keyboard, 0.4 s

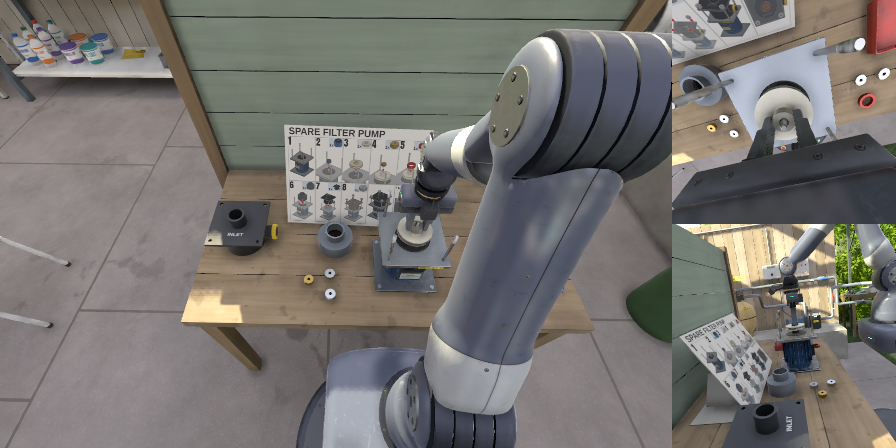R 195 595 428, 0 100 0, 100 0 -2, 29. Base. Camera 799, 0 81 59, 100 0 0

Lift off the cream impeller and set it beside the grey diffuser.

> r30 x28
